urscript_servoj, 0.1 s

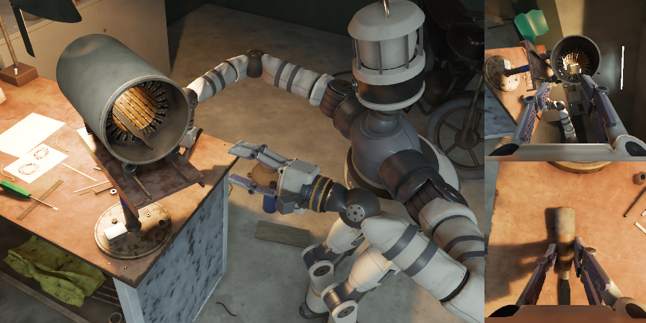R joints 123 55 75 86 99 67 -27, 533 -291 23, 24 18 -95, 82 -56 10, 28. L joints -38 110 -91 125 85 21 104, 465 109 372, 67 -74 -6, -14 -20 97, 55. Torso joints 376. Camera 660 645 885, -26 -70 -66, -95 31 4
servoj([2.1407, 0.9559, 1.3142, 1.4984, 1.7193, 1.1645, -0.4756]) # right
rq_move(196) # right
servoj([-0.6619, 1.9190, -1.5952, 2.1837, 1.4800, 0.3695, 1.8141]) # left
rq_move(138) # left
set_torso([0.376])

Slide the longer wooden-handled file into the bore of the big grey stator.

servoj([2.1526, 0.9571, 1.3171, 1.5015, 1.7231, 1.1768, -0.4737]) # right
rq_move(254) # right
servoj([-0.6570, 1.9149, -1.5934, 2.1841, 1.5129, 0.3767, 1.7849]) # left
